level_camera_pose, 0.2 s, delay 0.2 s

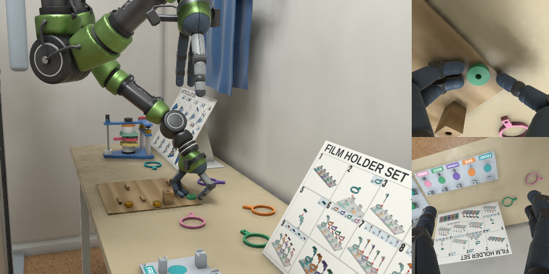R -22 80 814, -1 100 1, -21 -1 98, 126, tips 0 -75 146, 12 74 147, -12 74 147. L -29 481 1292, 0 100 0, 88 0 -48, 41, tips 0 29 128, 12 -28 130, -12 -29 130. Base. Camera 481, 1 22 98, 100 -3 0
R494520453499600501479499598126t500500500i500500500m500500500 L493620573500600500588500452041t500500500i500500500m500500500 B500500500

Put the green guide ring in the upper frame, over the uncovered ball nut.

R495520454499600500479499598126 L492621573500600500588500452032t500496501i500505500m500505500
